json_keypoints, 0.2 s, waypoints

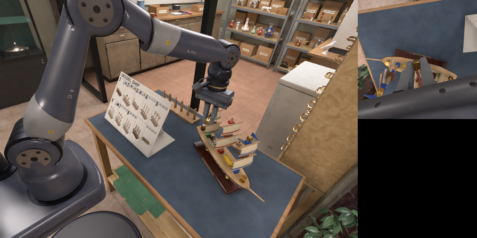R 513 -205 1106, -8 -4 -100, -19 98 -2, 15. Base. Camera 59 -479 1506, 58 53 -62, 71 -70 8
{"arm": {"points": [523.0, -200.5, 1225.1, 516.0, -222.0, 1105.9, 509.6, -188.1, 1105.2]}, "base": [0.0, 0.0, 0.000]}

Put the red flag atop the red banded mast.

{"arm": {"points": [541.2, -211.0, 1227.7, 532.1, -221.6, 1108.1, 534.8, -201.4, 1107.9]}}
